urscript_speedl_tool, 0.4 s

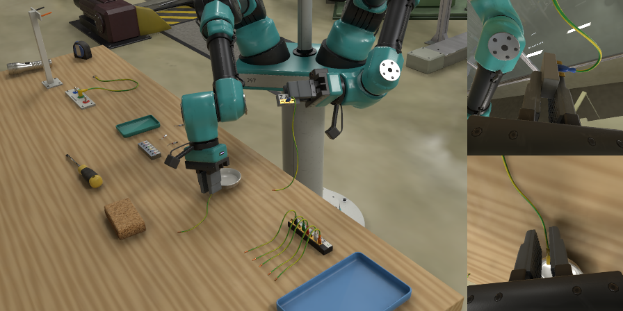R -103 744 1063, 7 96 -28, -82 22 53, 14. L 96 524 1103, -95 -14 -28, 30 -66 -69, 13. Camera 1574, -3 53 85, 100 6 0

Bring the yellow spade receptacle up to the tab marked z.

speedl(in_tool([-0.003, 0.014, 0.004, 0.57, -0.10, 0.35]), a=5) # right
rq_move(218) # right
speedl(in_tool([0.000, 0.000, 0.000, 0.00, 0.00, 0.00]), a=5) # left
rq_move(254) # left
